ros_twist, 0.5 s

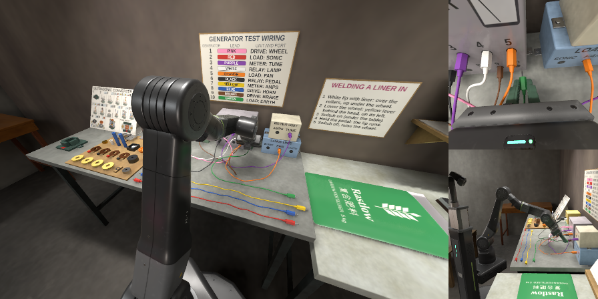R 296 -605 63, 31 -53 -79, -86 -51 0, 15. Base. Head -42 34. Camera -104 -62 500, 61 -55 -57, -67 -74 0

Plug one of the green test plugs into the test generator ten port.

twist: {linear: {x: 0.024, y: 0.007, z: -0.021}, angular: {x: 0.01, y: 0.00, z: -0.01}}
gripper: {position: 0.000}
cmd_vel: {linear: {x: 0.000, y: 0.000}, angular: {z: 0.000}}
head: {pan: 0.00, tilt: 0.00}
